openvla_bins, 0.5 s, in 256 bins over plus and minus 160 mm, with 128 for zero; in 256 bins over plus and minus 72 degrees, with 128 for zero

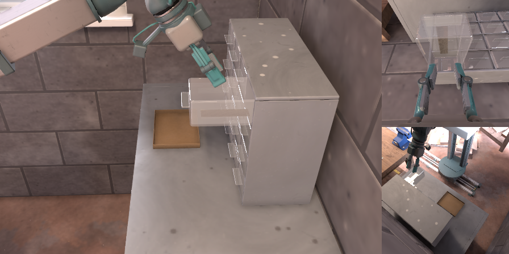R 47 -106 738, 55 65 52, -4 -60 80, 34. Camera 1583, 1 -80 -60

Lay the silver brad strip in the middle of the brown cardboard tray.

134 128 129 128 126 130 92
